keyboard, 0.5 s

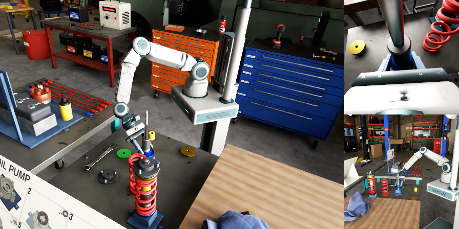R -72 765 917, 60 64 -49, -63 0 -78, 53. Base. Camera 868, 4 52 85, 100 -7 0

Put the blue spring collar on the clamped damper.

> d1 f1 w1 i1 e42 x6 B 0 0 0.1
